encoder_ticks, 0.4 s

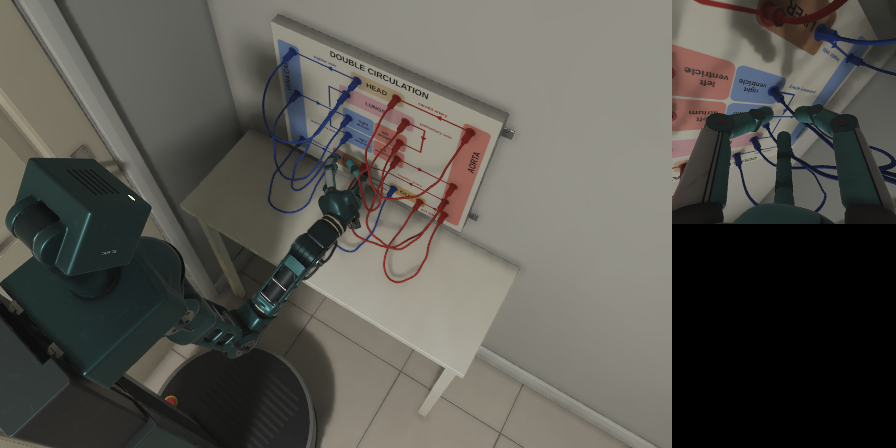R joints 10 7 122 17 -41 -98, 598 40 237, 76 64 5, -65 76 7, 30, tips 0 -23 152, 20 12 153, -20 12 153. Torso joints 515. Base. Camera 30 -455 1262, 37 33 -87, 65 -76 -2
2167,2124,3437,2238,1587,935,30,0,-23,152,20,12,153,-20,12,153,515,0,0,2048

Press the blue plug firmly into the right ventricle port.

2279,1997,3614,2374,1509,850,43,0,-31,152,27,16,153,-27,16,153,515,0,0,2048
